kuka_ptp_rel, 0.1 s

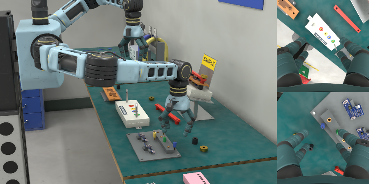R joints 90 63 -99 90 -90 81 65, 502 -357 880, 0 0 -100, -79 61 0, 61, tips 19 -37 131, 19 40 131, -19 40 131, -19 -40 131. L joints 127 22 -108 96 -57 84 23, 434 41 1067, 1 0 -100, 72 -70 1, 70, tips 19 43 131, 19 -44 132, -19 -44 132, -19 44 131. Torso joints 663. Base. Camera 81 -1548 1436, 22 92 -31, 97 -23 0

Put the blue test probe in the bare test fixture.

R: PTP_REL {A1 -0.11, A2 0.11, A3 -0.01, A4 0.12, A5 -0.17, A6 -0.27, A7 0.17}
R: GRIP(41.9)
R: SET_index({index_x 0.0, index_y -3.8, index_z 0.0})
R: SET_middle({middle_x 0.0, middle_y -3.8, middle_z 0.0})
R: SET_ring({ring_x 0.0, ring_y 3.9, ring_z 0.0})
L: PTP_REL {A1 1.26, A2 3.21, A3 -3.06, A4 2.54, A5 -0.63, A6 -1.54, A7 5.62}
L: GRIP(59.9)
L: SET_thumb({thumb_x 0.0, thumb_y 2.0, thumb_z 0.4})
L: SET_index({index_x 0.0, index_y -3.8, index_z 0.5})
L: SET_middle({middle_x 0.0, middle_y -3.8, middle_z 0.5})
L: SET_ring({ring_x 0.0, ring_y 3.8, ring_z 0.5})
SET_torso({t1 -1.2})
